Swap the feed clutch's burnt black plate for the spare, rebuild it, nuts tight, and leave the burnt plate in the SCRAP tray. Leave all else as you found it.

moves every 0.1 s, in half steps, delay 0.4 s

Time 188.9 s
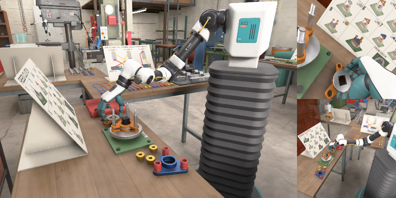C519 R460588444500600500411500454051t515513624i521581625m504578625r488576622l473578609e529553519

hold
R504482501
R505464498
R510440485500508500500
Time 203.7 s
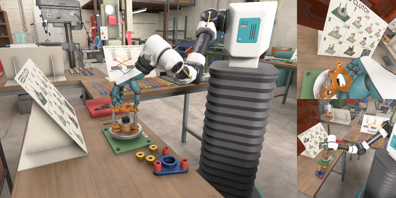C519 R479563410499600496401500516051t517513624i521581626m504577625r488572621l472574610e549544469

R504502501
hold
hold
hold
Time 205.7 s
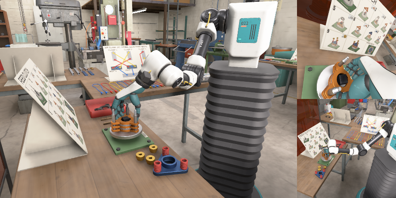C519 R479574410499600496401500516054t516512625i521583626m504578625r488573621l472575610e550548471

R502496501i500498500l500503499
Rt500501500i500499500
Rl500501500
hold
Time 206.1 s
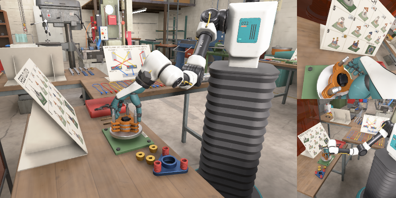C519 R480575410499600496401500516076t515501625i521594626m504591625r488590622l472591608e550548471

R504480501
R502452501
R502444501
hold
R504490501
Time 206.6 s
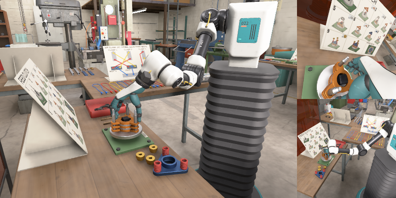C519 R480575410499600496401500516075t515502625i521592625m504592625r488592622l472594607e550548471

hold
hold
Rm500499500
Rt500497500i498504500m500486497r500493499l500498501
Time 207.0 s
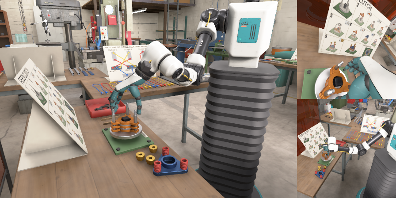C519 R480567410499600496401500516075t515502625i521592625m504592625r488592622l472594607e549546470

Rt500492500i496509500m501465482r500468490l502480503
Rt500488499i495512499m502458463r502451467l506453491
Rt500489498i496509498m502467454r502458450l507447465
Rl504467451
Rr501495479l503487455
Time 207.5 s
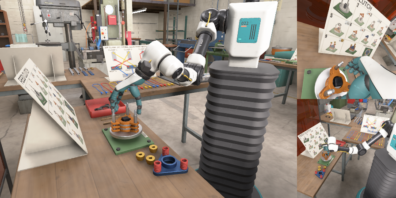C519 R480567410499600496401500516074t515500625i520594626m504584624r488588621l472593608e549546470

Rr501499495l500502480
Rm500500499r500501495l501501496
R504478500500498500500t500517502i499489502r500501496l501499500
R508442495500492500500
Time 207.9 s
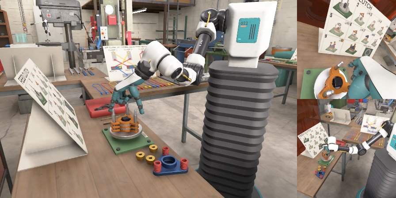C519 R479567410500600496401500516071t515488623i516605624m506544577r490540572l478537570e549546470

R518428481500482500500t500516501i500488501
R530444467500470500500t500510500i500489500
R539476459502462501500t500504500i500490500
R540496457502460501500t500505500i500498500m500500499
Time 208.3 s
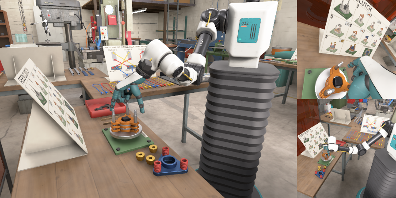C519 R480564410500600496401500515061t515495624i515600625m506543575r490540567l479539560e549546469

R540510457500460500500t500512499i500492500m500500497r500500498l500500499
R538518457500460500500t500503500i500497500m500500499r500500499l501500500
R538522457500458500500t501510499i501487499m500500498r500500498l500500499
R539526455500458500500t500494500i500502499m500500502r500500501l500500501
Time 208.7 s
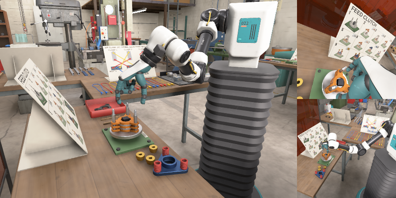C519 R486556403500600497400500493042t515508625i515586626m506543575r490540566l479539559e551543465

R541528456500460500500i500504500
R540530457501462503500
R539530459499460502500
R540528457500460500500
